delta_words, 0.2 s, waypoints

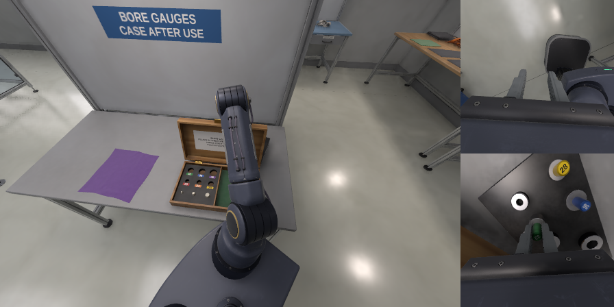R 6 675 691, 0 100 0, 77 0 64, 15. L -437 435 -188, 0 100 0, 63 0 77, 36. Base. Head -51 51. Camera 789, 0 78 62, 100 0 0

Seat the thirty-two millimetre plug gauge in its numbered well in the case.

R up 47 near 1 tipaway 0 close 15 L right 0 B500500500
